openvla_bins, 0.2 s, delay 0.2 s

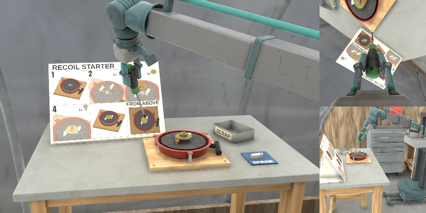R -84 -89 1011, 2 67 74, -68 55 -48, 32. Camera 1341, 1 -96 -29

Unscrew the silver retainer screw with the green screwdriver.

155 125 135 124 195 167 61
